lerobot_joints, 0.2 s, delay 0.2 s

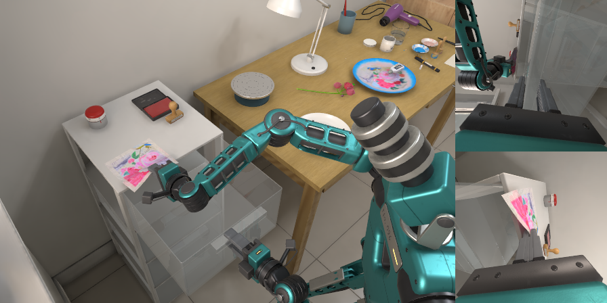R joints 100 15 -110 67 -144 90 12, 688 -220 911, 66 -67 -34, 24 -24 94, 2. L joints 27 22 -48 126 10 -46 116, 454 -50 850, 70 -69 -16, -11 11 -99, 27. Torso joints 22. Camera 425 453 1702, 5 -69 -72, -100 -8 0
{"right_j1.pos": 100.2, "right_j2.pos": 15.0, "right_j3.pos": -110.0, "right_j4.pos": 67.2, "right_j5.pos": -143.8, "right_j6.pos": 89.7, "right_j7.pos": 12.3, "right_grip.pos": 2, "left_j1.pos": 27.1, "left_j2.pos": 22.0, "left_j3.pos": -48.2, "left_j4.pos": 125.7, "left_j5.pos": 10.5, "left_j6.pos": -45.9, "left_j7.pos": 116.1, "left_grip.pos": 28, "t1.pos": 22.4}

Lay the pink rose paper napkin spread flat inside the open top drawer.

{"right_j1.pos": 107.2, "right_j2.pos": 15.6, "right_j3.pos": -103.6, "right_j4.pos": 66.1, "right_j5.pos": -134.3, "right_j6.pos": 92.7, "right_j7.pos": 2.3, "right_grip.pos": 0, "left_j1.pos": 27.9, "left_j2.pos": 22.0, "left_j3.pos": -48.5, "left_j4.pos": 125.7, "left_j5.pos": 11.6, "left_j6.pos": -47.0, "left_j7.pos": 116.0, "left_grip.pos": 0, "t1.pos": 22.3}
